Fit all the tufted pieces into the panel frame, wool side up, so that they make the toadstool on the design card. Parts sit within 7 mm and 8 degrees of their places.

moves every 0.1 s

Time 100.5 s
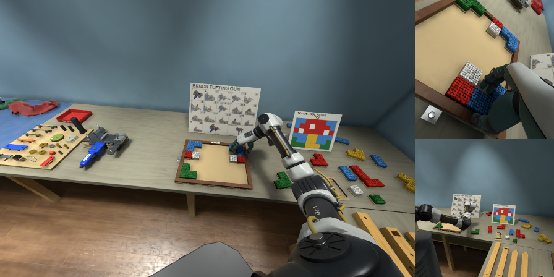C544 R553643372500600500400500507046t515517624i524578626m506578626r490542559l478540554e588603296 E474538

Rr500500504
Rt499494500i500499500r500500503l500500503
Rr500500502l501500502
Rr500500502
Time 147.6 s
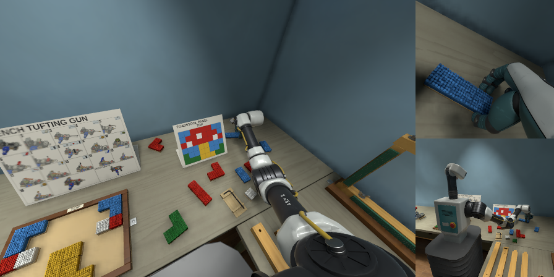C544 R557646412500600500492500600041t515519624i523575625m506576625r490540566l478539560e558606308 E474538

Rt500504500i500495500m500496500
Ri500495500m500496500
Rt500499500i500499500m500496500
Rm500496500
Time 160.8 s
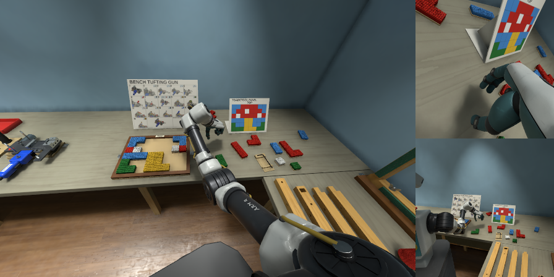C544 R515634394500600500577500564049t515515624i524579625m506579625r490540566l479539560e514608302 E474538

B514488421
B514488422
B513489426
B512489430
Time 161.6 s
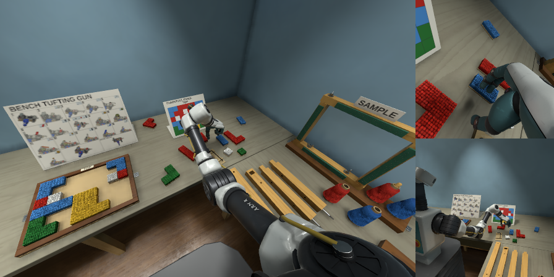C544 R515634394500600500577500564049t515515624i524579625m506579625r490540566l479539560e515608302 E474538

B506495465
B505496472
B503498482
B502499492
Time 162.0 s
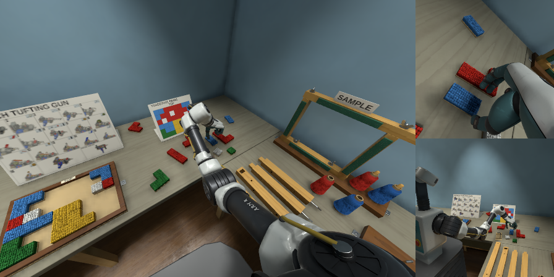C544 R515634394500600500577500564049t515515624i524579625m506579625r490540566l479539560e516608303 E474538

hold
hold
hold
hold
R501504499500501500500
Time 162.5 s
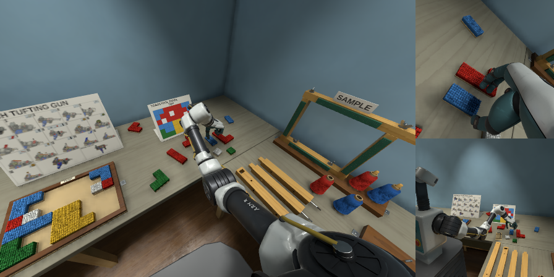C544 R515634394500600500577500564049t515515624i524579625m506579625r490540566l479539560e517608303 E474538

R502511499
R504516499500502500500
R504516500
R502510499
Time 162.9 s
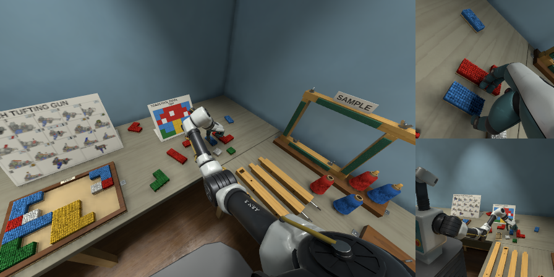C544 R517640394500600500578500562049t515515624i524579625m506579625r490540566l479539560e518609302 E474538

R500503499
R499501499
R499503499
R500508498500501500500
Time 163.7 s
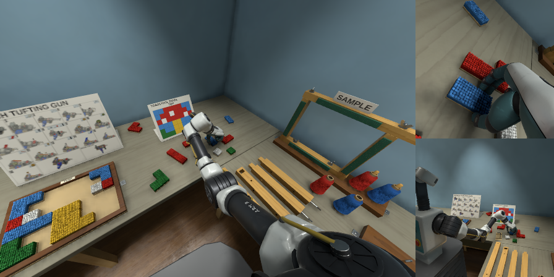C544 R517646394500600500579500562040t515519625i524574626m506574625r490540566l479539560e518610301 E474538

R500499499t500504500i500495500m500495500
R500499499t500499500i500494500m500495500
Rt501506499i500498499m500498499
R499498498t501513497i499496498m500497498r500500497l500501498
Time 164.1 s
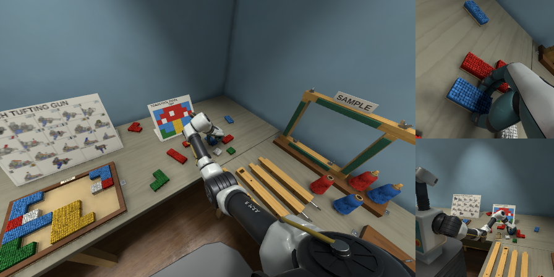C544 R517647394500600500579500562036t515520625i524570625m506570625r490540566l479539559e518610301 E474538

R499495498t502519496i499495498m500495498l501500497
R500488499t501517497i499493499m500494498r500500497l501500497
R500481499i499492499m500492498r500500497l501500497
R498472498500498500500t501515497r500500497
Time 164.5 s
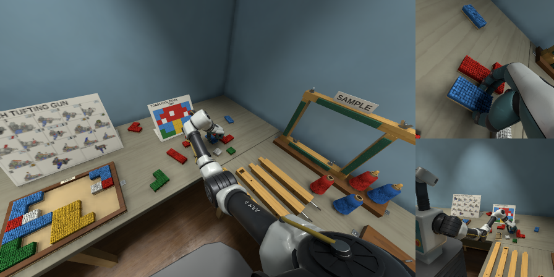C544 R517641394500600500579500562034t515522624i524571625m506571625r490540562l479539556e518610302 E474538

R496467497500495500500i499491498r500500497l500500498
R492471495500490500500r500500497l500500498
R489481493500486500500
R487490492500484500500r500501498l500501498
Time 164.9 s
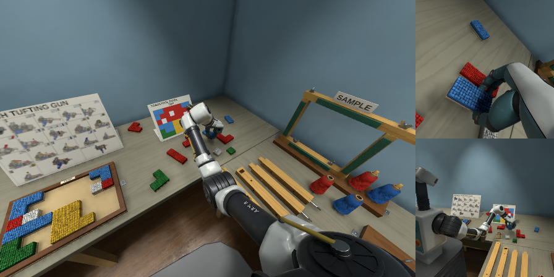C544 R513632392499600500567501574034t515522624i524571625m506571625r491540559l479539553e517610301 E474538

R487495492501483499500
R486497493501482500500
R485499492500482500500r499501499l500501499
R485498492500482500500
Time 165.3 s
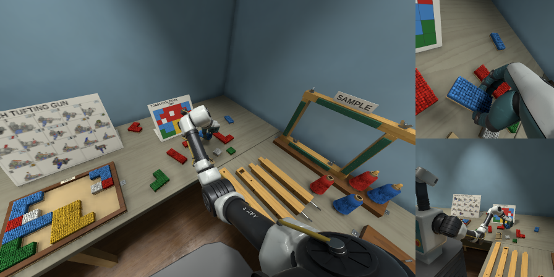C544 R507631389500600500546500589034t515522624i524571625m506571625r490541557l479541552e517614297 E474538

R486500491500481500500
R486499492500481500500r500501499l500501499
R486500491500482500500
R485499492500482500500
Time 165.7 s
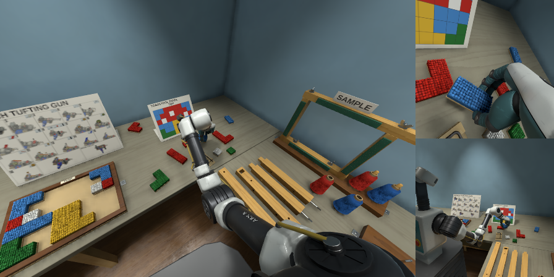C544 R501632386500600500519500598034t515522624i524571625m506571625r490542556l478542551e517617293 E474538

R485499492500482500500
R486499492500483500500
R488499492500485501500
R491499494500488501500
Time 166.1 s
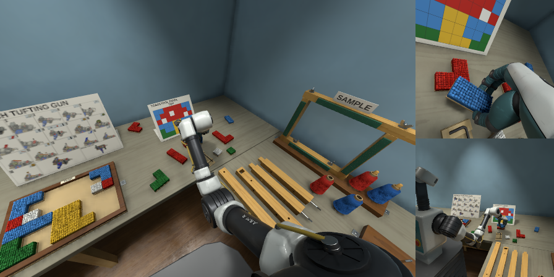C544 R496632383500600500495500600034t515522624i524571625m506571625r490542556l478542551e517619291 E474538

R494498496501492500500
R497498498501496500500
hold
hold
hold
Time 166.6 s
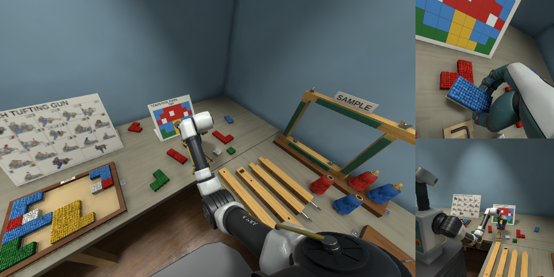C544 R495632383500600501490499599034t515522624i524571625m506571625r490542556l478542551e517619290 E474538

B498502503
B494508514
B487516528
B479524542
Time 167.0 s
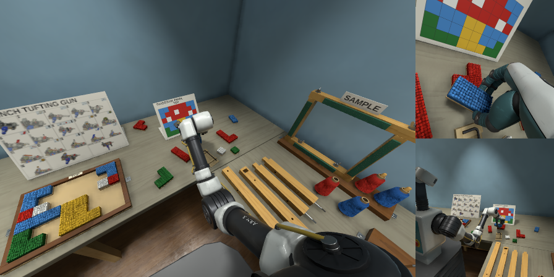C544 R494633382499600500490500599034t515522624i524571625m506571625r490542556l478542551e516619288 E474538

B473531553
B468536563
B465538569
B463539572
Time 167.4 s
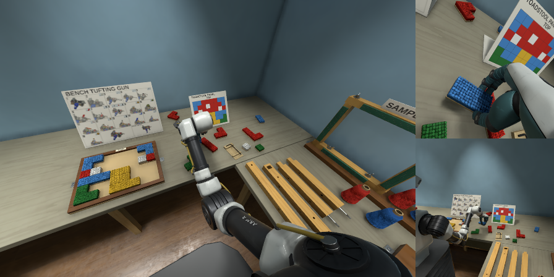C544 R494632382500600500490499599034t515522624i524571625m506571625r490542556l478542551e517619289 E474538

B464539570
R501499500 B466537567
B470533560
B475528551
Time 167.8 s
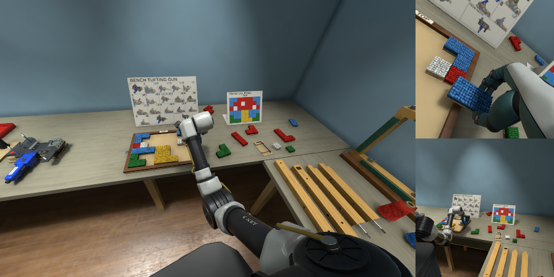C544 R495632383500600501490499599034t515522624i524571625m506571625r490542556l478542551e518619291 E474538

B481522538
B488514524
B496505510
hold
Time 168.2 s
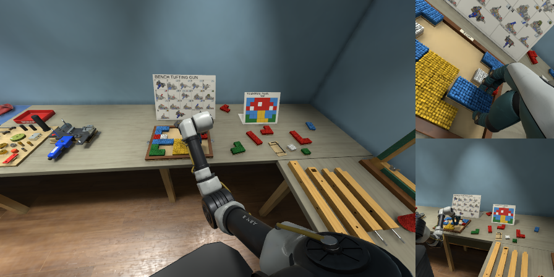C544 R495632384500600501490499599034t515522624i524571625m506571625r490542556l478542551e518619292 E474538

hold
hold
hold
hold
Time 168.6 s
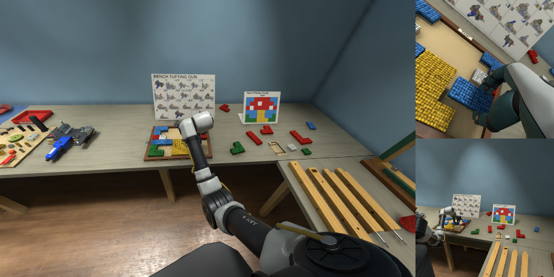C544 R494632383499600501490499599034t515522624i524571625m506571625r490542556l478542551e517619290 E474538

hold
hold
hold
hold
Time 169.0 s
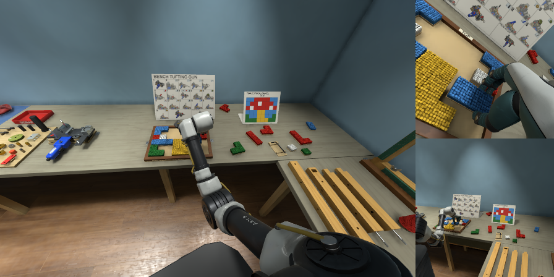C544 R494632383500600500490499599034t515522624i524571625m506571625r490542556l478542551e517619290 E474538

hold
R499504500
R500511501
R500514501
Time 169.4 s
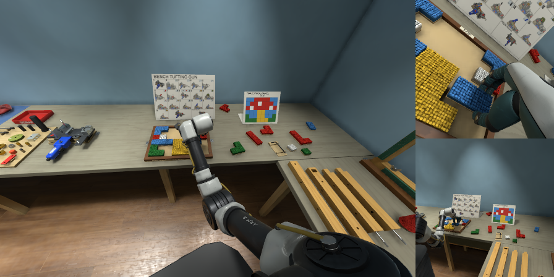C544 R495636384500600501490499599034t515522624i524571625m506571625r490542556l478542551e517620290 E474538

R500511500
R499509499
R499507499
R499507499
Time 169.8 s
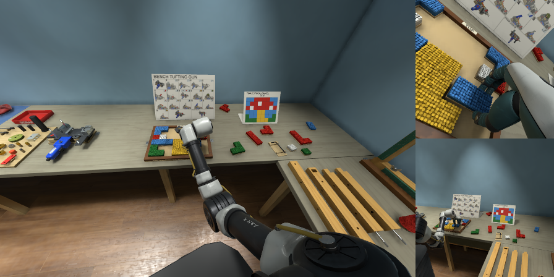C544 R494640384500600500490499599034t515522624i524571625m506571625r490542556l478542551e518621289 E474538

R500507499
R498507497
R497506496
R497504497
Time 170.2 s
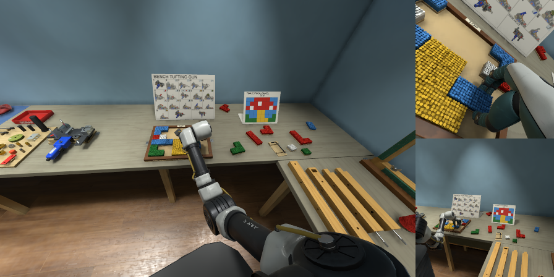C544 R494644383500600500490499599034t515522624i524571625m506571625r490542556l478542551e518622287 E474538

R499502498t500512498i500494499m499494499r500501500
Rt500504500i500498500m500498500
Rt500499500i500501500m500501500r500499500
Rt500497500i500503500m500503500r500499500
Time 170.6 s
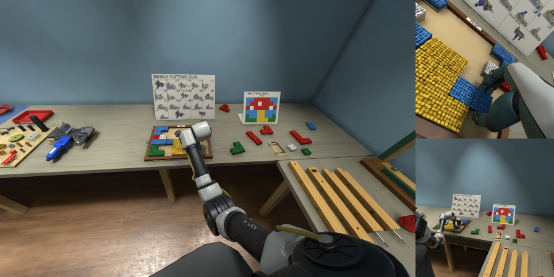C544 R494644383499600501490499599037t515520625i524572626m506572626r490542556l478542551e518622287 E474538

Rt500495500i500505500m500505500
Rt500494500i500506500m500506500r500500503l500498504
Rt500497500i500504500m500504500r500499503l500499503
Rr500499507l501498506
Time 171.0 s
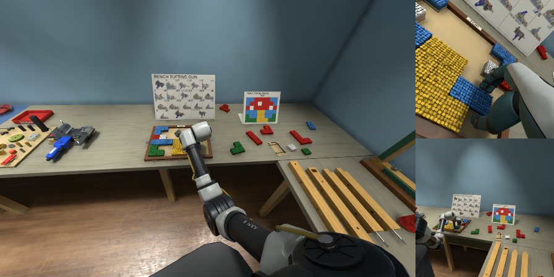C544 R494645383500600501490499599048t515515625i524578626m506578626r490541559l478540554e518622287 E474538

hold
Rl500500503
Rr500500502l500500502
Rr500500502l500500502
Rr500500502
R500497499
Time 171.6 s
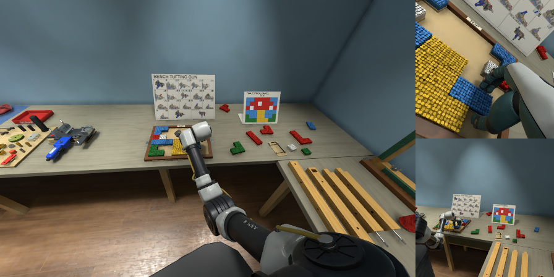C544 R494645383500600501490499599048t515516625i524578626m506578626r490540565l478539559e518622287 E474538

R500489499
R500480499t500495500i500505500m500505500
R505470500500499500500t500483500i500517500m500517500
R513466499499498499500t500480500i500518500m500519500
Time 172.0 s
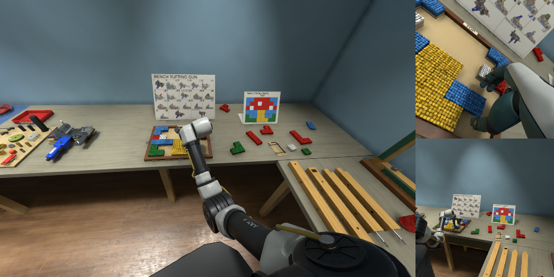C544 R495638383500600500490499599060t514510625i524585626m506585626r490540566l478539559e518621289 E474538

R528470500500497499500i500514499m500514499
R542481501500495500500
R551492501499494500500
R554500501500494500500
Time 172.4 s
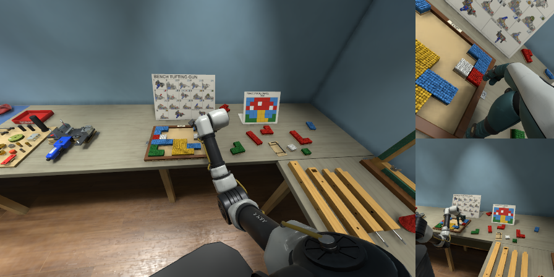C544 R511629384500600500483500599089t514495625i524599625m506599625r490540566l478539559e533621294 E474538

R555503501500494500500
R554503501500494500500
R554503501500493500500
R553506501500494500500
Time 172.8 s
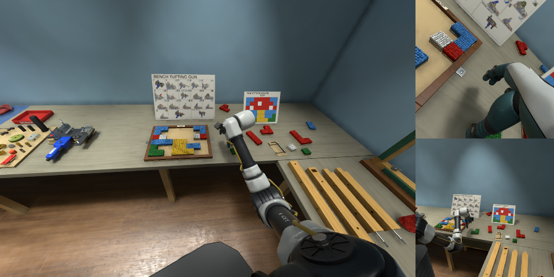C544 R535632385501600500474500596089t514495625i524599625m506599625r490540566l478539559e562619294 E474538

R548510501500495500500
R541515500500495501500
R526517500
R513516500500499500500
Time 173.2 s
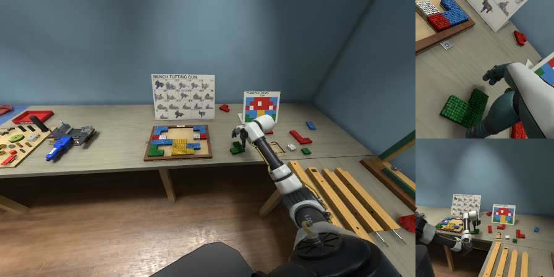C544 R551638386500600500467500594089t514495625i524599625m506599625r490540566l478539559e582612290 E474538

R503509499
hold
hold
R500498499
R500499499
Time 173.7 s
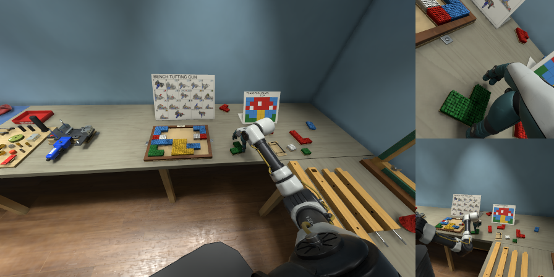C544 R553641386500600500467500594089t514495625i524599625m506599625r490540566l478539559e583613289 E474538

R500502499
R499506499
R499508499
R499508499t501504499i500493500m500494500
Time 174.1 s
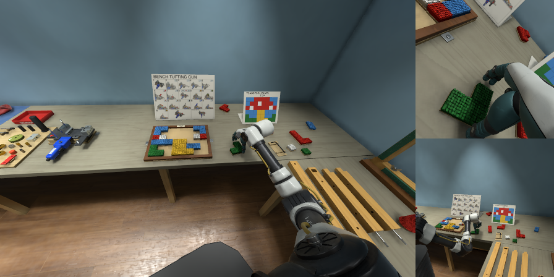C544 R553644386500600500467500594089t514495625i524599625m506599625r490540566l478539559e582614288 E474538

R500506499t501504499
R500502499t500504499i500494500m500494500
R500499499501499500500t500506500i500493500m500495500
Rt500507500i500493500m500495500
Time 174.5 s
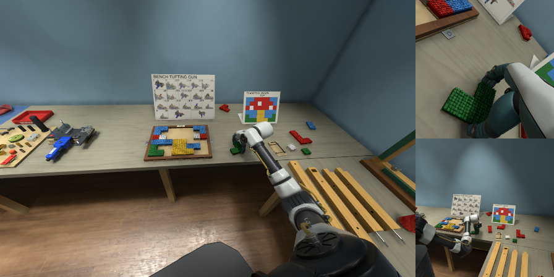C544 R553646386500600500467500594077t515500624i524591625m506592625r490540566l478539559e582614288 E474538

R499499499500500500500t500502500i500499500m500495500
Rt500508501i499496501m500498500
R499497499t500514501i499493501m500495500r500500497l501500498
R500495499t501520501i499490501m500493500
